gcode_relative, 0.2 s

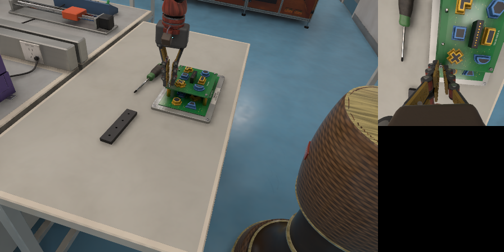R 674 -8 84, 0 0 -100, -95 -32 0, 8. Camera 335 660 531, 27 -71 -65, -90 -43 11

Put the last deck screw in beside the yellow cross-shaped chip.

G91 G1 X0.1 Y-0.2 Z-4.0 A0.0 B0.0 C0.0 S5.5
